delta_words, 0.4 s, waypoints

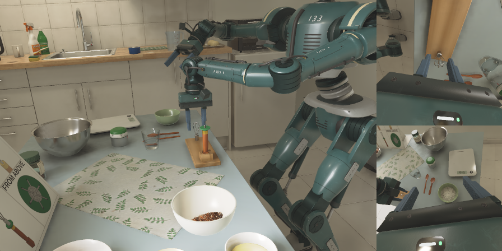R -64 201 1282, -66 61 -43, -55 0 84, 110. L 9 382 1046, 0 100 -1, -99 0 -16, 41. Base. Camera 450, -2 34 94, 100 5 0

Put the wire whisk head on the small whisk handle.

R right 0 L right 0 tipaway 0 close 19 B500500500
